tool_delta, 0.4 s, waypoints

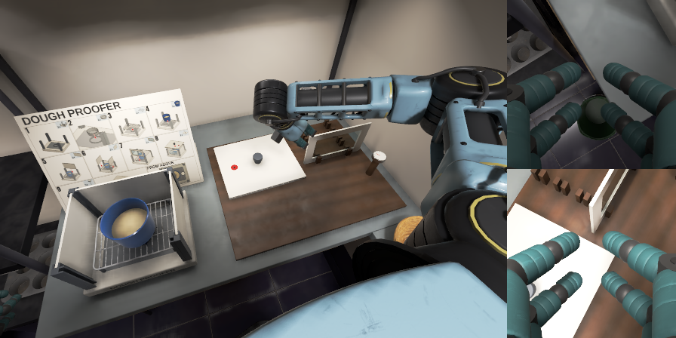R 124 459 482, 41 80 44, 73 0 -68, 16, tips 18 -16 131, 19 16 131, -19 16 131, -19 -16 131. L -522 570 82, 9 87 48, 97 3 -24, 16, tips 19 16 131, 19 -16 131, -19 -16 131, -19 16 131. Base. Head -32 52. Camera 659, 0 79 62, 100 0 0

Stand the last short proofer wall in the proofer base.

R374451399532493455501t500500500i500500500m500501499r500499500 L500500500500500500501t500500500i500499500m500500500r500501500 B500500500 E501500
